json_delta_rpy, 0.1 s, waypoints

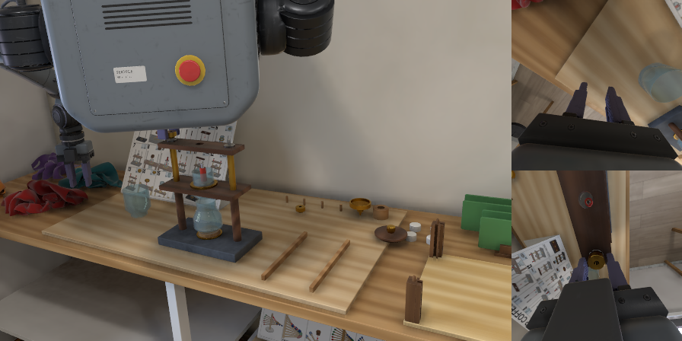R 363 86 312, 0 0 -100, -88 47 0, 37. L 500 400 143, -1 0 -100, 1 -100 0, 35. Base. Camera -848 -170 611, 94 3 -33, 1 -100 -7

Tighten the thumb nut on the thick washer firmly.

{"right": {"position": {"x": -6.9, "y": 0.1, "z": 0.0}, "rotation": {"roll": -0.1, "pitch": 0.1, "yaw": 51.6}}, "left": {"position": {"x": -0.5, "y": 0.0, "z": 0.3}, "rotation": {"roll": -0.1, "pitch": -0.6, "yaw": 0.1}}, "base": {"forward": 0.2, "left": -0.6, "turn_left": 0.0}}
